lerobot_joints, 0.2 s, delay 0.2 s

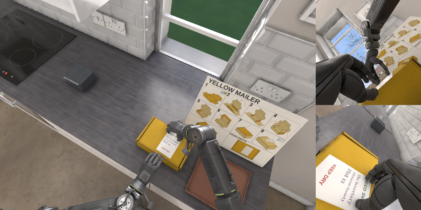R joints 50 31 -54 83 74 -64 -32, 561 -86 82, 1 1 -100, 38 93 1, 44, tips 12 11 104, 17 67 106, 3 67 105, -10 68 102, -23 70 92. L joints -2 9 -56 106 -87 -45 82, 429 -64 89, 83 -15 -54, -52 15 -84, 20, tips 12 -23 105, 18 -55 105, 4 -55 106, -10 -56 102, -23 -57 92. Torso joints 851. Base. Camera 264 -81 844, 48 14 -87, 37 -93 5
{"right_j1.pos": 49.8, "right_j2.pos": 30.6, "right_j3.pos": -53.6, "right_j4.pos": 82.9, "right_j5.pos": 73.6, "right_j6.pos": -63.8, "right_j7.pos": -32.1, "right_grip.pos": 54, "right_thumb_x.pos": 12.4, "right_thumb_y.pos": 11.3, "right_thumb_z.pos": 104.4, "right_index_x.pos": 17.3, "right_index_y.pos": 67.3, "right_index_z.pos": 105.6, "right_middle_x.pos": 3.0, "right_middle_y.pos": 67.5, "right_middle_z.pos": 105.0, "right_ring_x.pos": -10.3, "right_ring_y.pos": 68.5, "right_ring_z.pos": 102.0, "right_little_x.pos": -22.6, "right_little_y.pos": 69.9, "right_little_z.pos": 91.9, "left_j1.pos": -2.4, "left_j2.pos": 8.9, "left_j3.pos": -56.1, "left_j4.pos": 105.5, "left_j5.pos": -86.7, "left_j6.pos": -44.6, "left_j7.pos": 82.3, "left_grip.pos": 25, "left_thumb_x.pos": 12.1, "left_thumb_y.pos": -23.0, "left_thumb_z.pos": 104.5, "left_index_x.pos": 18.2, "left_index_y.pos": -55.4, "left_index_z.pos": 105.5, "left_middle_x.pos": 3.6, "left_middle_y.pos": -55.5, "left_middle_z.pos": 105.5, "left_ring_x.pos": -10.2, "left_ring_y.pos": -56.1, "left_ring_z.pos": 102.3, "left_little_x.pos": -23.2, "left_little_y.pos": -57.4, "left_little_z.pos": 91.6, "t1.pos": 851.0, "forward.pos": 0.0, "left.pos": 0.0, "turn_left.pos": 0.0}

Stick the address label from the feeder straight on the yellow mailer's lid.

{"right_j1.pos": 48.3, "right_j2.pos": 32.0, "right_j3.pos": -53.9, "right_j4.pos": 86.9, "right_j5.pos": 72.3, "right_j6.pos": -63.5, "right_j7.pos": -29.6, "right_grip.pos": 57, "right_thumb_x.pos": 12.9, "right_thumb_y.pos": 10.8, "right_thumb_z.pos": 104.5, "right_index_x.pos": 17.3, "right_index_y.pos": 67.2, "right_index_z.pos": 105.6, "right_middle_x.pos": 2.6, "right_middle_y.pos": 71.9, "right_middle_z.pos": 106.1, "right_ring_x.pos": -10.4, "right_ring_y.pos": 68.4, "right_ring_z.pos": 102.0, "right_little_x.pos": -22.7, "right_little_y.pos": 69.9, "right_little_z.pos": 91.9, "left_j1.pos": -3.7, "left_j2.pos": 6.7, "left_j3.pos": -54.1, "left_j4.pos": 103.7, "left_j5.pos": -73.5, "left_j6.pos": -45.5, "left_j7.pos": 74.7, "left_grip.pos": 25, "left_thumb_x.pos": 12.2, "left_thumb_y.pos": -23.0, "left_thumb_z.pos": 104.6, "left_index_x.pos": 18.2, "left_index_y.pos": -56.0, "left_index_z.pos": 105.5, "left_middle_x.pos": 3.7, "left_middle_y.pos": -55.6, "left_middle_z.pos": 105.5, "left_ring_x.pos": -10.2, "left_ring_y.pos": -56.1, "left_ring_z.pos": 102.3, "left_little_x.pos": -23.3, "left_little_y.pos": -56.8, "left_little_z.pos": 91.5, "t1.pos": 850.4, "forward.pos": 0.1, "left.pos": 0.0, "turn_left.pos": 0.0}
